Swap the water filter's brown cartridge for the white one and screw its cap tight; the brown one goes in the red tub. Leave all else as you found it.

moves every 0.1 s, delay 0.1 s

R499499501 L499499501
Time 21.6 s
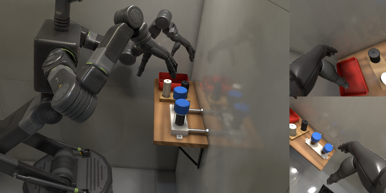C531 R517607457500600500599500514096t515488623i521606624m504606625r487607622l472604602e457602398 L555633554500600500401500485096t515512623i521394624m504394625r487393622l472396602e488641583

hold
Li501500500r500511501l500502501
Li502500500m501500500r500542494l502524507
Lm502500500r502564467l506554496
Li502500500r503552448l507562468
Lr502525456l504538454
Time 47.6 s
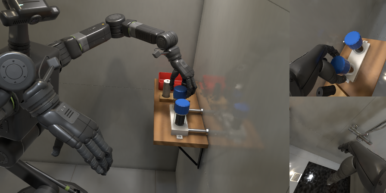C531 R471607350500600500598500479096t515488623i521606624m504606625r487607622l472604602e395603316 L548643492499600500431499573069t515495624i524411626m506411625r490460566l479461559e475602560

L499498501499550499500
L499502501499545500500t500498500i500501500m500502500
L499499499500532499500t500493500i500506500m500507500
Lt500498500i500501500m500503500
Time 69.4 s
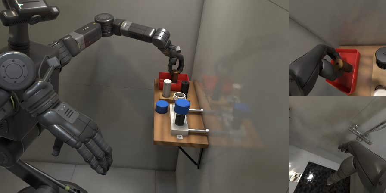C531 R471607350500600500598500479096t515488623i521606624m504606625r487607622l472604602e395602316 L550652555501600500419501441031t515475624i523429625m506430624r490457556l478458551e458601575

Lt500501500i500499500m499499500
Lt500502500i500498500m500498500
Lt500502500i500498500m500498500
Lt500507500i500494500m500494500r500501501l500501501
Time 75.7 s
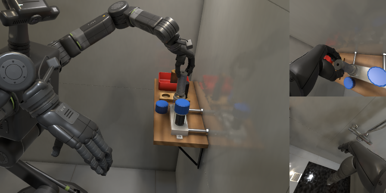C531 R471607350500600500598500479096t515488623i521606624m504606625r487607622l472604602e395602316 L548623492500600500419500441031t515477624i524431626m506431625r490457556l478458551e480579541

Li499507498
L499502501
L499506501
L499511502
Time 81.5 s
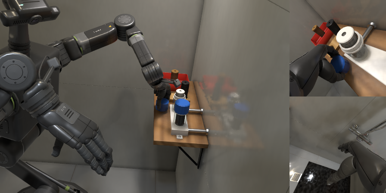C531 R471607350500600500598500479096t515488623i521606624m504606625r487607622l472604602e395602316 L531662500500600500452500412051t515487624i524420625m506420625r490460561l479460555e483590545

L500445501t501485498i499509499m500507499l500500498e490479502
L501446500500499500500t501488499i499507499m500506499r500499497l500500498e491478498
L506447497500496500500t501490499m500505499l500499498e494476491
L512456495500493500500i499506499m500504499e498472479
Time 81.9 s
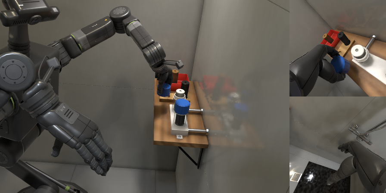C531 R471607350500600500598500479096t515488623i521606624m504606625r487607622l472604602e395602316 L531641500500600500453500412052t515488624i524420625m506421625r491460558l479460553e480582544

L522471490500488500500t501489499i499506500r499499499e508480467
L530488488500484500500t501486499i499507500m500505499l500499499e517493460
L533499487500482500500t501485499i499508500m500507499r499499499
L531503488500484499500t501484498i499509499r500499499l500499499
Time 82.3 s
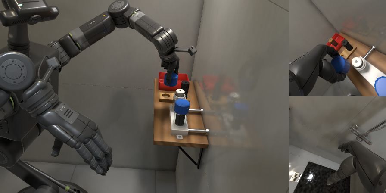C531 R471607350500600500598500479096t515488623i521606624m504606625r487607622l472604602e395602316 L540631495499600500469500405052t515488624i524420626m506420625r490459557l478459552e484577530

L520510492500489499500r500498499
L511517496500493499500
L503521500t501486499i499508499m500506499
L501520501
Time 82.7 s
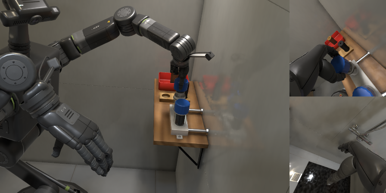C531 R471607350500600500598500479096t515488623i521606624m504606625r487607622l472604602e395602316 L548636492500600500483500401052t515488624i524420626m506421625r490457556l478458551e488582522

L499513501
hold
Lt501485498
hold
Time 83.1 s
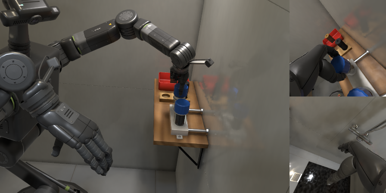C531 R471607350500600500598500479096t515488623i521606624m504606625r487607622l472604602e395602316 L548641491500600500483500401052t515488625i524421626m506421625r490457556l478458551e489584523

hold
L500501502
L500504503
L499506503
L499506502
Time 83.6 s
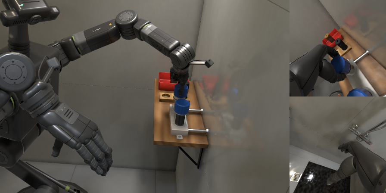C531 R471607350500600500598500479096t515488623i521606624m504606625r487607622l472604602e395602316 L548642492500600500483500401052t515488624i524420626m506421625r490457556l478458551e489584523

L499505501t501487499
hold
hold
Lt501485499
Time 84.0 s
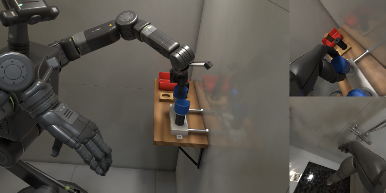C531 R471607350500600500598500479096t515488623i521606624m504606625r487607622l472604602e395602316 L548643492501600500483500401052t515488624i524421625m506421625r490457556l478458551e489585523

hold
L499501501500504500500
L499501501500518500500e494494512
L499501502500534500500t501484498
L499501502500547500500m500506499
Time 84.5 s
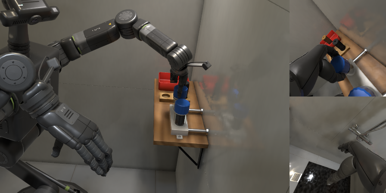C531 R471607350500600500598500479096t515488623i521606624m504606625r487607622l472604602e395602316 L548643492501600500462500407052t515488625i524421625m506421625r490457556l478458551e487583528

L499500501499554501500e480500545
L499500501500558501500
L499500501500558500500e475508547
L499500501500559500500
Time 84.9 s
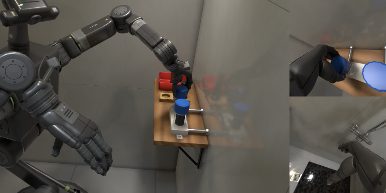C531 R471607350500600500598500479096t515488623i521606624m504606625r487607622l472604602e395602316 L548643492500600500410500457052t516488624i524421625m506421625r490457556l478458551e480584546

L499500501499558500500
L499500501499555500500e481519532
L499500501499551499500
L499500501500549500500t500486498
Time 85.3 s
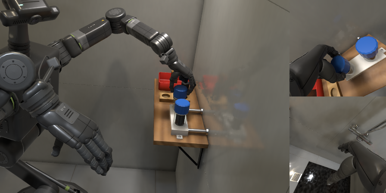C531 R471607350500600500598500479096t515488623i521606624m504606625r487607622l472604602e395602316 L548643492500600500404500528052t516488624i524420625m506421625r490457556l478458551e473591559

L499499501500548500500
Re501500500 L499499500499547500500e506527503
L499499500499549500500e513535496
L499499501499550500500
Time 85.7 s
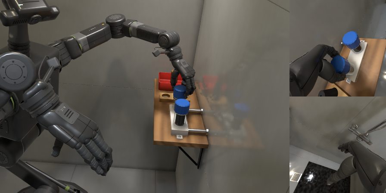C531 R471607350500600500598500479096t515488623i521606624m504606625r487607622l472604602e395602316 L548643492500600500440500580052t516488624i524420625m506421625r490457556l478458551e475601560

L499499501500548500500
L499499501500545500500t499489499i500507499m500505499
L499498500500530500500t499496500i500503500m500502500
Lt500501500i500499500m500499500
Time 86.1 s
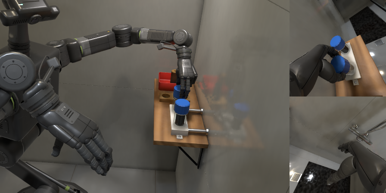C531 R471607350500600500598500479096t515488623i521606624m504606625r487607622l472604602e395602316 L548643492499600500492500600053t516488624i524420625m506420625r490457556l478458551e483607551

L499497501t500501500
L499498501500498500500t500502500i500498500m500498500
L499498501500485500500t500502500i500498500m500498500
L499499501500470500500t500505500i500495500m500494500r500501501l500500501
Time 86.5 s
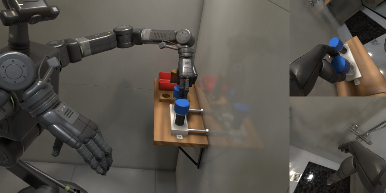C531 R471607350500600500598500479096t515488623i521606624m504606625r487607622l472604602e395602316 L548643492499600500488500599057t516490624i524418626m506418626r490457556l478458551e482606552

L499499501500457500500t500505500i500494500m500493500r500502503l500502504
L498499500500453499500t499504500r500503504l500501503
L499498500500451499500r500501506l501502505e484487515
L499498500500451500500r500501504l501500503
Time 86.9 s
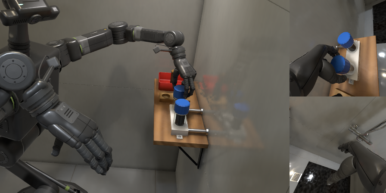C531 R471607351500600500598500479096t515488623i521606624m504606625r487607622l472604602e395602316 L548643492500600500434500575068t515495624i524412626m506412626r490460560l478460555e475604561

L499499500499451500500l500500503
L499499499499449500500r500500502l500500502e503484493
L499499499500448500500r500500502
L500498500500445500500r500500502
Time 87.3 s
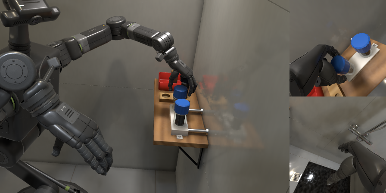C531 R471607350500600500598500479096t515488623i521606624m504606625r487607622l472604602e395602316 L548643492499600500402499518069t515495624i524412626m506411626r490460564l478460558e475598559

L500499500500443500500r500500502l501500501e522484468
L500499500500442500500
L500498501501442500500
L499499501501442501500l500501501e526492451
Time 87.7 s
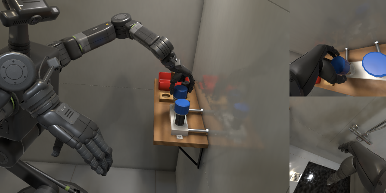C531 R471607350500600500598500479096t515488623i521606624m504606625r487607622l472604602e395602316 L548643492500600499417500445069t515495624i524412626m506411626r490460566l479460559e484593545

L498500500501442501500e522489448
L498500500500448501500e515483451
L498499500500456500500t500497500i500502500m501503500e511484456
L499499501500472500500t500491500i500508500m501508500
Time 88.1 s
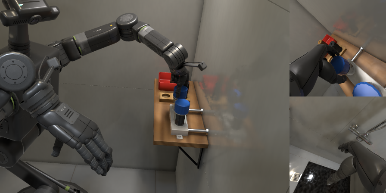C531 R471607350500600500598500479096t515488623i521606624m504606625r487607622l472604602e395602316 L548643492500600500473500404068t515495624i524412626m506412626r490460566l478461560e489587527

L499499501500488500500t500497500i500501500m500501500
Lt500487499i499506500m500506499r500500498l501499498
Lt500498500i500503500m500504500r500500501l501500500
Lt500501500m500505500r500500501
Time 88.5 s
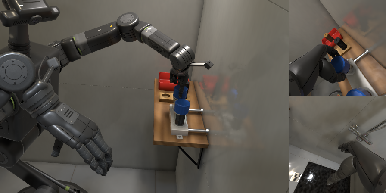C531 R471607350500600500598500479096t515488623i521606624m504606625r487607622l472604602e395602316 L548643492500600500483500401054t515488624i523418626m506418625r490460565l479461559e490587524

Lt500496500m500502500r500500501l500500501
L499500501500500500500t501482498i499507499m500507498r500500498l500499498
L499500501500509500500t502470494i499512498m500512497r500500497l500500497
L499500501500524500500t502468493i499514498m499514497r500500497l501500497e492492516
L499499502500540500500t501471494r500500497l501500497
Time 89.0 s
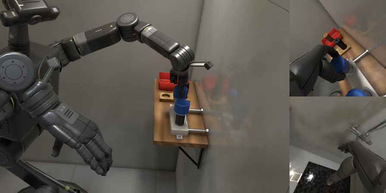C531 R471607350500600500598500479096t515488623i521606624m504606625r487607622l472604602e395602316 L548643491500600500476500403051t516486624i524420625m506419625r490460564l479461557e489586526

L499499502500551500500t501475495i499512498m500513497r500500497
L500500502500555500500t500479496i499510499m500511498r500500497l500500498
L500500502500557500500t500482497i499508499m500509498r500500497l500500498e476507548
L499500502499557500500t500485498i499506500m500507499l500500498
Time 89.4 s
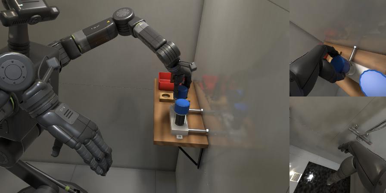C531 R471607350500600500598500479096t515488623i521606624m504606625r487607622l472604602e395602316 L548643491500600500421500439052t516486624i524420625m506420625r490460560l479461555e482586544

L499500501499558500500t500486499m500506499r500499497l500499498
L500500501499556500500t499487499i500505500l500499498e478518536
L500500502500552499500
L500500502499549499500t499485498i500506499r499499499l500499499
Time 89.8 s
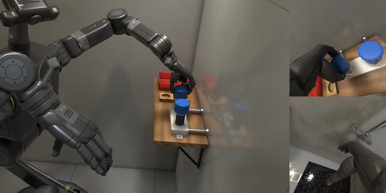C531 R471607350500600500598500479096t515488623i521606624m504606625r487607622l472604602e395602316 L548643492499600500401499511052t516487625i523420625m506419625r490459557l479460552e474592558

L500500501499547500500t499484498m500507499
L500500501499547500500i499507500r500499499l500499499
L500499501500548500500t499484498i499507500r500498499e508523498
L500499501500549500500e516532491
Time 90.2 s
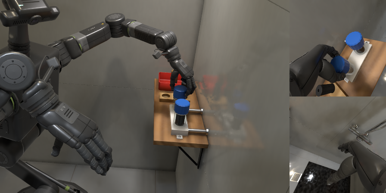C531 R471607350500600500598500479096t515488623i521606624m504606625r487607622l472604602e395602316 L548644492500600500427500568052t516487625i524420625m506419625r490458556l478459551e474600561

L500500501499549500500
L500500501499547501500
L500499501499539501500t499490499i500504499m500505499
L500499500500523500500t500498500i500501500m500501500
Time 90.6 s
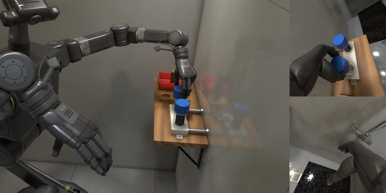C531 R471607350500600500598500479096t515488623i521606624m504606625r487607622l472604602e395602316 L548644492500600500482500598052t516487625i523420626m506419625r490457556l478458551e482608553

Lt500501500i500499500m500499500
Lt499501500i500498500m500498500
L499499501500494501500t499502500i500498500m500498500
L500499501500479501500t499502500i500497500m500497500
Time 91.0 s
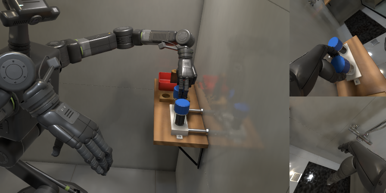C531 R471607350500600500598500479096t515488623i521606624m504606625r487607622l472604602e395602316 L548644492500600500495500600056t517489625i524418626m506417625r490457556l478458551e483608551

L499499501500464500500t499508500i500494500m500493500r500502502l500501502
L498498501500454500500t499506500m500495500r500503504l500501503
L498498500499451500500r500502506l501503504
L499498500499450500500m500499500r500501504l501501505e486485512
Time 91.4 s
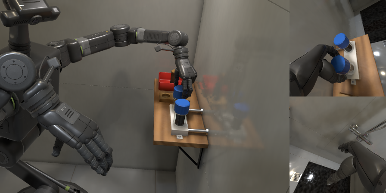C531 R471607350500600500598500479096t515488623i521606624m504606625r487607622l472604602e395602316 L548644492499600501449499586068t516495625i524412626m506412625r490459559l478459553e476606560

L499499499500452500500
L499499499500451500500r500500502l500500503
L499499499500449500500r500500502
L500499500500446499500r500500502l500500502
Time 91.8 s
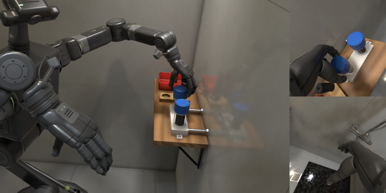C531 R471607350500600500598500479096t515488623i521606624m504606625r487607622l472604602e395602316 L548644492499600500407499537069t515496625i524412626m506411625r490460563l478461558e475601560

L500499501500444499500r500500502e520485473
L500499501500442499500r500500502
L500498501500442500500r500500502
L499499500500441500500e527489454
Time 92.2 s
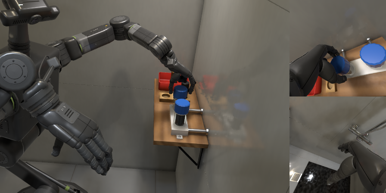C531 R471607350500600500598500479096t515488623i521606624m504606625r487607622l472604602e395602316 L548643492501600499407500463069t515496625i524412625m506411625r490460565l478461559e483596548

L499499500500442501500e525488450
L498499500501444501500e520482449
Re498499500 L498499500501449501500e513477450
L498498501500461500500t500496500i500505500m500505500e508478458
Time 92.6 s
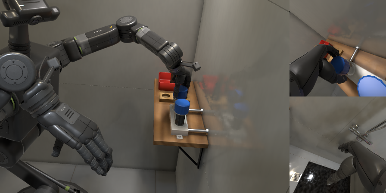C531 R471607350500600500598500479096t515488623i521606624m504606625r487607622l472604602e395602316 L548644492500600500458500409069t515496625i524412625m506411625r490460566l478460559e489589529

L499499502500478500500t500491500i500510500m500510500
Lt500498500i500501500m500502500
L499501501t500487499i499505500m500506499r500500498l501500499
Lt501476497i499511499m500511498r500500497l501500497
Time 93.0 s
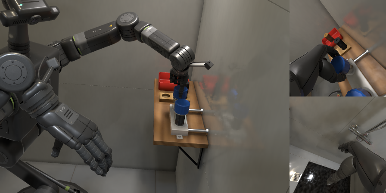C531 R471607350500600500598500479096t515488623i521606624m504606625r487607622l472604602e395602316 L548643492500600500484500401058t515490625i524417626m506417625r490460566l478460559e490586523

Lt502468493i499517498m500516496r500500497
Lt502471494r500500497
L499499502500502500500t502473494i499515498m500515497r500500497l500500498
L500499502500515500500t501477495i499514498m500514497l500500498
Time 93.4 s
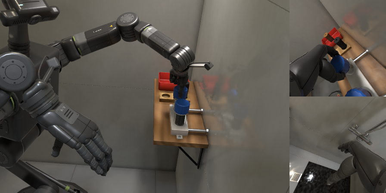C531 R471607350500600500598500479096t515488623i521606624m504606625r487607622l472604602e394602316 L548644491500600500483500401051t516485624i524419626m506419625r490460562l479460556e490586523

L500499502500531500500t500480496i499512498m500511498r500500497l500499498
L500499501499545500500t500483498i499509499m500509499l500499498e484495537
L499499501499553500500t501486498i499507499m500507499r500499497l500499498
L499499501500557500500t501488499i499505500m500506499l500499498e476500547
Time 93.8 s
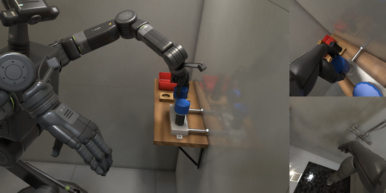C531 R471607350500600500598500479096t515488623i521606624m504606625r487607622l472604602e395602316 L548644492500600500443500418052t515487624i524421625m506420625r490460559l479459554e485585536

L499499501500558500500t501489499m500505499r500499498l500499498
L499499501500558500500
L499500501499557500500t500487499m500506499r499499499e476518541
L499500501499554500500t500486498i499506499
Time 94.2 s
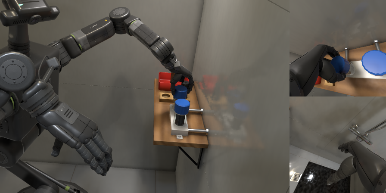C531 R471607350500600500598500479096t515488623i521606624m504606625r487607622l472604602e395602316 L548644492500600500402500482053t516488624i524420626m506420625r490459557l478458551e477590554

L499499501499550500500t499485498i499507499r500499499
L499500501499548500500m501507499r500498499
L499500501499547500500t499485498e496515509
Re499499500 L500499501500547500500e504519502
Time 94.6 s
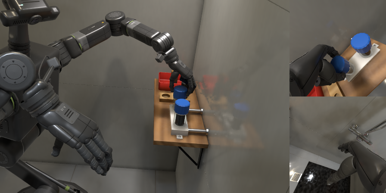C531 R471607350500600500598500479096t515488623i521606624m504606625r487607622l472604602e395602316 L548644492500600500412500548052t516487624i523420625m506420625r490458556l478458551e473596561

L500499501500548500500e512527495
L500499501500550501500e521534486
L500500501499548501500
L499500500499546501500t498487499
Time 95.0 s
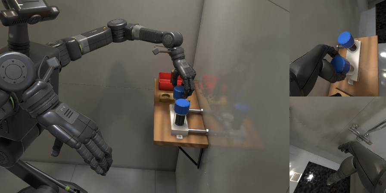C531 R471607350500600500598500479096t515488623i521606624m504606625r487607622l472604602e394602316 L548644492500600501459499591052t517487624i524420625m506420625r490457556l478458551e479607557

L499499500499533501500t499494500i500503500m500503500
L499498500500517501500t499500500i500499500m500499500
L499498501500505501500t500501500
Lt499502500i500498500m500498500
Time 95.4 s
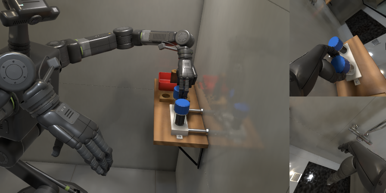C531 R471607350500600500598500479096t515488623i521606624m504606625r487607622l472604602e394602316 L548644492500600500494500600054t517488625i524418625m506419626r490457556l478458551e483608551

L498499500500489501500t499502500i500498500m500498500
L498499500500472501500t500504500i500497500m500496500
L498499501500459500500t499506500i500494500m500494500r500502504l501502502
L499499501500453500500r500501503l501503503e478490523
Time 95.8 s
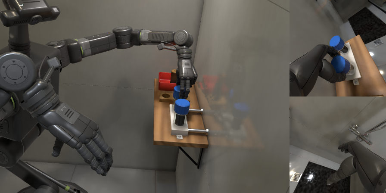C531 R471607350500600500598500479096t515488623i521606624m504606625r487607622l472604602e394602316 L548644492499600500472500596061t517491625i524415625m506415626r490457556l478458551e479608557

L499499500500451500500r500502507l500502505
L499499499499451500500t499501500r500500504
L499499499499451500500r500501503l500500503
L499499500500450500500r500500502
